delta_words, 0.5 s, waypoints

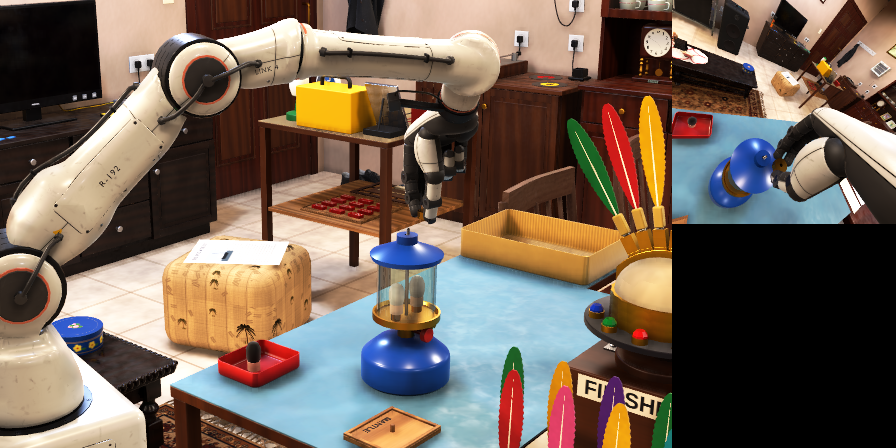R 149 454 1593, 1 100 0, -22 0 98, 17, tips 22 46 176, 34 84 178, 9 84 177, -15 60 80, -31 59 73. Camera 1549, 0 29 96, 100 0 0

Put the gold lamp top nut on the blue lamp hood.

R left 28 down 12 away 13 ccw 7 tipleft 1 close 15t501514496i498494497m500494498r500500500l501499500
